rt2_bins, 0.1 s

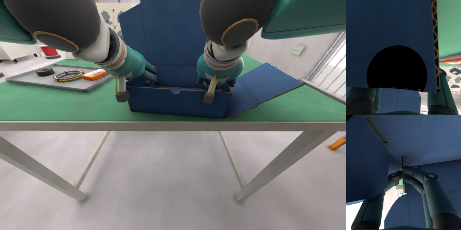R 516 -123 42, 67 -25 -70, 35 94 1, 0, tips 0 -7 146, 12 6 146, -12 7 146. L 532 94 55, 77 -10 -63, 9 99 -5, 14, tips 0 17 143, 12 -17 145, -12 -12 144. Base. Head 0 40. Camera 191 0 197, 77 0 -64, 0 -100 0

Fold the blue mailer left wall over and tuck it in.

0 128 128 128 128 128 128 255 128 128 128 128 128 128 128 128 128 129 128 128 130 128 127 226 128 128 128 128 128 128 128 128 128 128 128 128 128 128
